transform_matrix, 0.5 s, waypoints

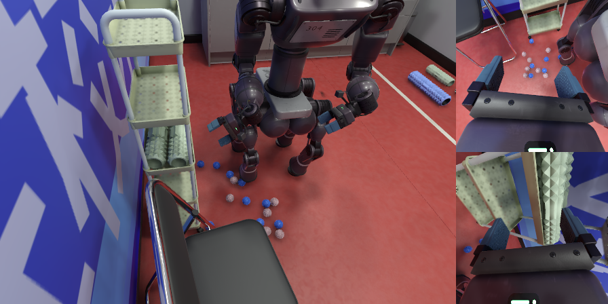R 345 -399 601, 11 -88 -46, 2 -46 89, 94. L 401 50 654, -1 -84 -55, -92 22 -32, 94. Camera 1141 -519 1349, -67 15 -73, 18 98 3
right matrix: 0.994 0.019 0.110 0.345 0.106 -0.456 -0.883 -0.399 0.034 0.890 -0.455 0.601; gripper: 0.094
left matrix: -0.384 -0.923 -0.009 0.401 -0.504 0.218 -0.836 0.050 0.774 -0.317 -0.549 0.654; gripper: 0.094

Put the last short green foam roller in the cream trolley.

done
